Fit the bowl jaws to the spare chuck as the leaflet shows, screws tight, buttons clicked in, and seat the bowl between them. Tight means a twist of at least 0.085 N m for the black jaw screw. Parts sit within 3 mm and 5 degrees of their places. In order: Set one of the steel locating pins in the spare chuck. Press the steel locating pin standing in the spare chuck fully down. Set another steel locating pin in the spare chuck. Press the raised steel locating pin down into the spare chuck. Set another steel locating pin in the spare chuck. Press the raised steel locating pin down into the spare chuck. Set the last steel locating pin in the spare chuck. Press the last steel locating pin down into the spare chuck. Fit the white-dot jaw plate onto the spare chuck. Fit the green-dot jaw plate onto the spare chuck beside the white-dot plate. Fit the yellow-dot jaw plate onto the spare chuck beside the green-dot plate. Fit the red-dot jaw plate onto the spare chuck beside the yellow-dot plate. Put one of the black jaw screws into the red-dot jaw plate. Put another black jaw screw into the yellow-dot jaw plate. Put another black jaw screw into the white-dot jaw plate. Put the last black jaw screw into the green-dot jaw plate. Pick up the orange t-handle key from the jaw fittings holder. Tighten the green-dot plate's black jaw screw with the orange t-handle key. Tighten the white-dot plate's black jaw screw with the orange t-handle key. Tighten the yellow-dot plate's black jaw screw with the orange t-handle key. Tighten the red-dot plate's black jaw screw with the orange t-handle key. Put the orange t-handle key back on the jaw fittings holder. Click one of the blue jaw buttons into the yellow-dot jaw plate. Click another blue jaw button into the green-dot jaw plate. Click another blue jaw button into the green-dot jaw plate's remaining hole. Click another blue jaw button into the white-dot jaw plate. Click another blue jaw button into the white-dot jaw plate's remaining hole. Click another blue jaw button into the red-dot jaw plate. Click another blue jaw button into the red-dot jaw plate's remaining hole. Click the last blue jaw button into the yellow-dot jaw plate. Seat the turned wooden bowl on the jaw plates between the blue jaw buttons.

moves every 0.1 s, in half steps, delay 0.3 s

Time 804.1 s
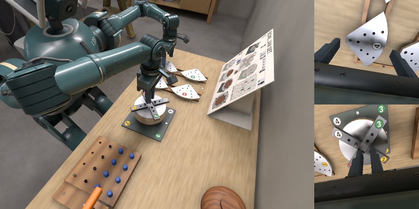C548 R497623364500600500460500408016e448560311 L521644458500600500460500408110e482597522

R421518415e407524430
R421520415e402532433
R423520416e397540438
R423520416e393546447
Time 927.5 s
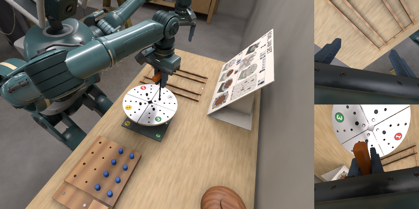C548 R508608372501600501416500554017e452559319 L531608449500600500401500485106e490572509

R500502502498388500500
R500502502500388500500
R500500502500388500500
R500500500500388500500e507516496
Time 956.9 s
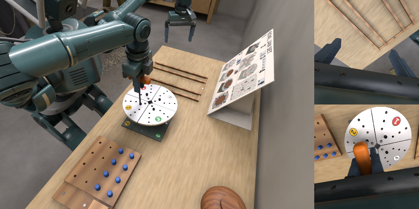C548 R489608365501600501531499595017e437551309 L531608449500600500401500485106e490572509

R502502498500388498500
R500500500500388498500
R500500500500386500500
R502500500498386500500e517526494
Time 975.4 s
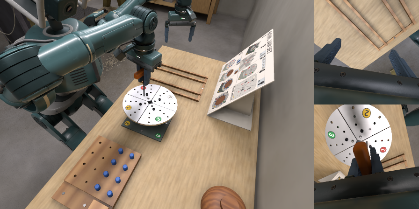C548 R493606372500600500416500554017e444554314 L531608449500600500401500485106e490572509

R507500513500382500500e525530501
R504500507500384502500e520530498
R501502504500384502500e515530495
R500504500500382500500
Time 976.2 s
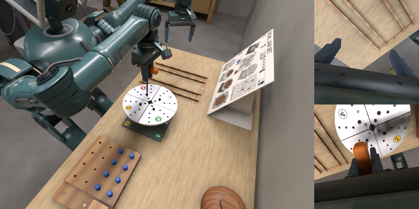C548 R496607378501600501455501411017e455566315 L531608449500600500401500485106e490572509

hold
R500502500
R500508500
R498512500
R500512498500508500500
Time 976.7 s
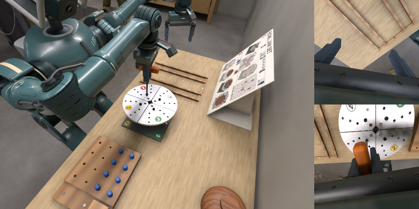C548 R496607378500600501475501403017e456569314 L531608449500600500401500485106e490572509

R500508498500544500500
R500506498500584500500e488478501
R498502498500608500500
R498502498500612500500
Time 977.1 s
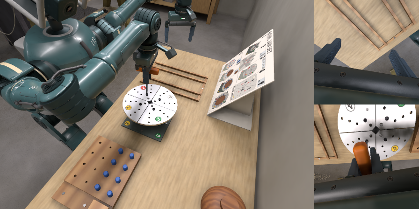C548 R496609378501600501473501404017e456570314 L531608449500600500401500485106e490572509

R498502498500612502500
R498502498500612502500e483468508
R498502498500614502500
R498502500498614502500
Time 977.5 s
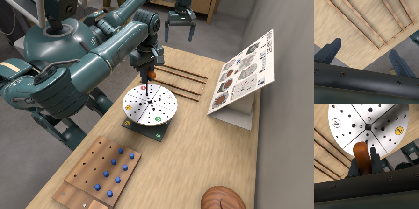C548 R495610377501600502413502451017e453564314 L531608449500600500401500485106e490572509

R498502500498612502500
R498502500500612502500
R496500501500612500500e479464515
R496500501500612500500
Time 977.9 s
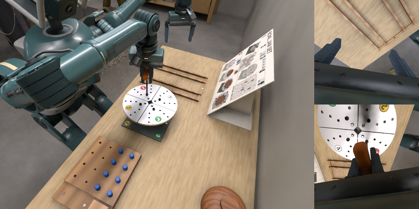C548 R495610377501600502402501519017e450559315 L531608449500600500401500485106e490572509

R496500501498612502500
R498500500500612502500e479466525
R498500502500612502500
R498500502500614502500
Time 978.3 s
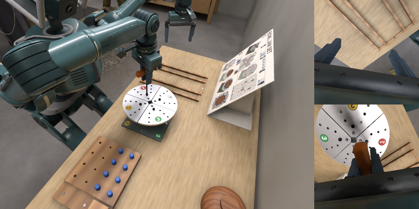C548 R495610377502600501446500584017e446553318 L531608449500600500401500485106e490572509

R498500502500614502500
R498500502500612502500e477468536
R498500502500612502500
R498498502500612502500
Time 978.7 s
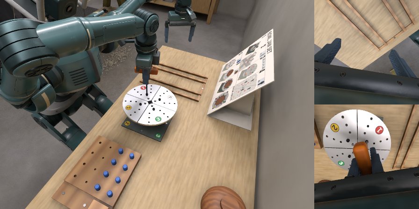C548 R495610378501600501523498597017e442546323 L531608449500600500401500485106e490572509

R498498502500612502500
R500498502500612502500e488482531
R500498502501612504500
R500496502503602503500
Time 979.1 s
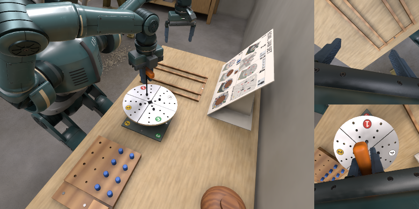C548 R495610378502600501586498550017e437540330 L531608449500600500401500485106e490572509

R498490502
R497482503500500500500
R496486501500444500500
R500496498500408500500
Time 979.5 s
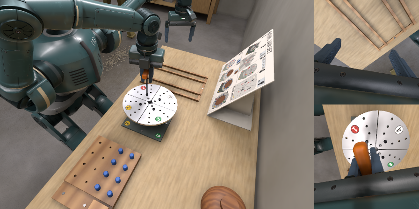C548 R495610378501600501597499475017e434536337 L531608449500600500401500485106e490572509

R500502498500390500500
R500500498500388498500
R500500498500388498500
R500500498500388498500
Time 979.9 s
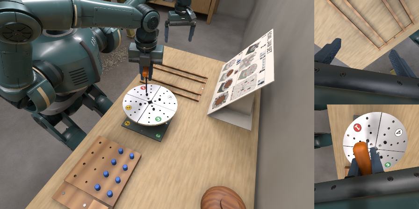C548 R495608378501600501600499503017e435537334 L530608449500600500401500485106e490572509

R500502498498388498500
R500502498498388498500e521528475
R500500498500388500500
R500500498500388500500
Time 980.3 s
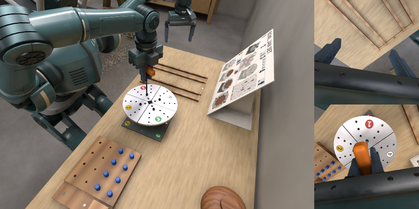C548 R495608378501600501567498574017e440544325 L531608449500600500401500485106e490572509

R502502498500388500500
R502502500500388500500e519530486
R502500500500388500500
R500500500498388498500e512520491
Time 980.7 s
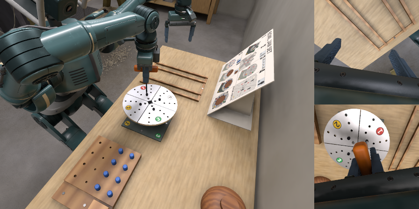C548 R495608377501600501493499600017e445550319 L531608449500600500401500485106e490572509

R500500500500388500500
R502500500500388500500e515524493
R504502499500388500500
R502502500498388500500
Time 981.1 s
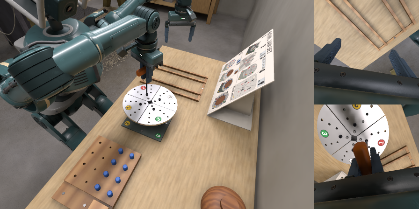C548 R495608377501600501424500565017e448556316 L531608449500600500401500485106e490572509

R500500500500388500500
R502500502500386500500e515526495
R502500502500386500500
R500502502498388500500
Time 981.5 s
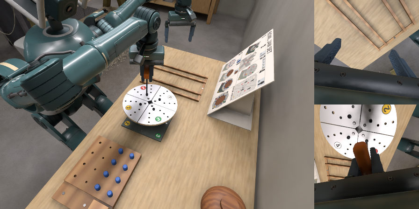C548 R495608377501600501401501490017e452562315 L531608449500600500401500485106e490572509

R500502502500388500500
R500500502500388500500e512524499
R500500502500388500500e504510501
R500502502500394498500e494490501
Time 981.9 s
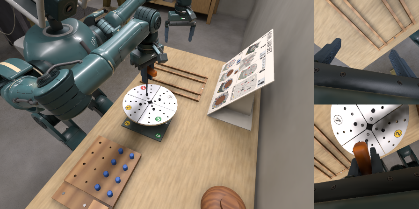C548 R495608377500600501439501421017e455568314 L531608449500600500401500485106e490572509

R500506502500432500500
R500510500500474500500
R500510500
R498504500500500500500e498494498
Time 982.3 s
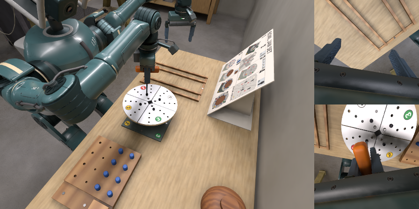C548 R496609378501600501513501401017e456570314 L531608449500600500401500485106e490572509

hold
hold
R500502498500546502500
R500504498500592502500
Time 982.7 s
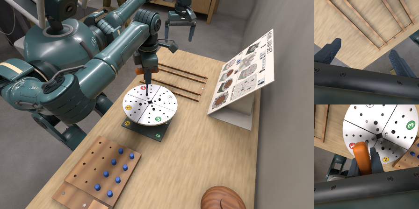C548 R496610378501600501524501403017e456570314 L531608449500600500401500485106e490572509

R500504498500614500500
R500504498500614500500e482470504
R500504498500614502500
R498504498500616502500
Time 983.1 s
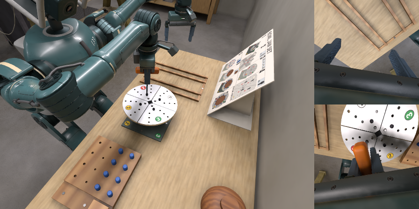C548 R496610378501600501483501401017e455567314 L531608449500600500401500485106e490572509

R498504498500616500500e483468508
R498504498500614500500
R498502498500614502500
R498502498500616502500e481468514
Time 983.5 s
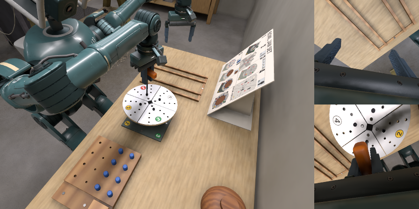C548 R496610377501600501423502436017e452562315 L531608449500600500401500485106e490572509

R496502501500616502500
R496502501500614502500
R496502501500614502500e478464523
R496502501500614502500
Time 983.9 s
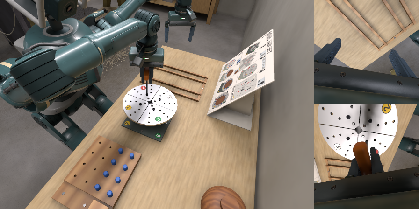C548 R495610377501600502401501513017e448556317 L531608449500600500401500485106e490572509

R497502503498614502500
R498502502500614502500
R498502502500614502500e477466536
R498500502500614502500
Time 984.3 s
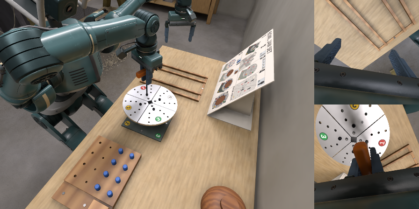C548 R495610377501600502442499582017e443548321 L531608449500600500401500485106e490572509

R498500502500614502500
R498500502500616502500
R498500502500616502500
R498500502500614502500e489486527
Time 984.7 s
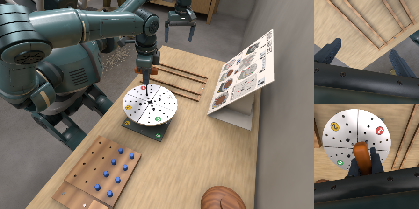C548 R495610378501600501520498598017e439542327 L531608449500600500401500485106e490572509

R498500502500614502500e500496510
R500500502501614504500e505500503
R500500502501614504500e504502501
R500498502500604502500
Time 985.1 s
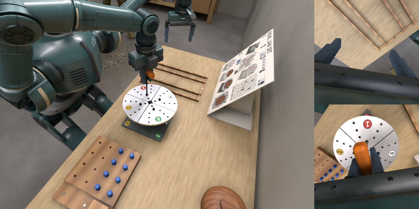C548 R495610378502600501586498552017e434537334 L531608449500600500401500485106e490572509

R498492500
R498484500500500502500
R498484500500444502500
R500494500500408500500
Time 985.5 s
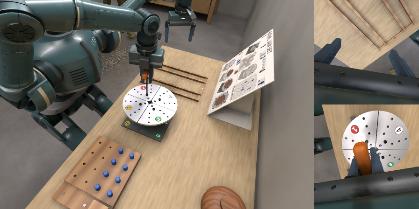C548 R495611378501600501597499475017e434536336 L531608449500600500401500485106e490572509

R498500498500390500500
R498502498500388500500
R500502498500388498500
R500502498500388498500
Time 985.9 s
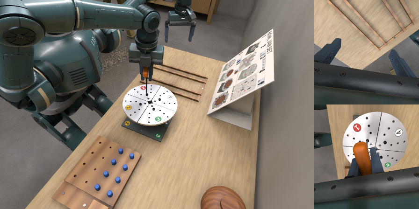C548 R495608378501600501600499502017e436538332 L531608449500600500401500485106e490572509

R500500498500388500500
R500500498500388500500
R502500498500388500500e520530477
R500502498500388498500
